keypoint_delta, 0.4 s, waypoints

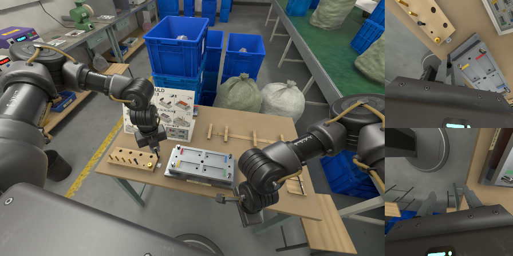R 168 616 134, 0 100 0, -13 0 99, 64. L -160 567 368, 0 100 0, 91 0 40, 12. Base. Camera 754, 0 76 66, 100 0 0

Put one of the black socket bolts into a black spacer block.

R499500500 L605486491486499502518499497 B500500500
